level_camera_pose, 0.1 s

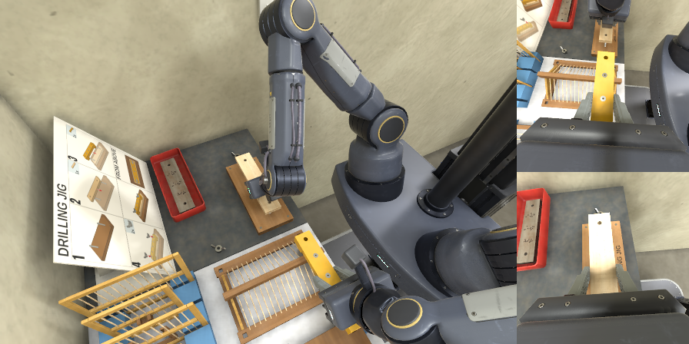R -7 652 475, -25 81 53, 91 0 42, 47. L 128 565 185, -26 78 57, 91 0 42, 36. Base. Camera 1530, -1 78 62, 100 2 0
R498663369475581553591500542047 L532641296474578557591500542036 B500500500

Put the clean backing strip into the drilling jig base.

R498665369475581554591500542038 L532641296474578557591500542026
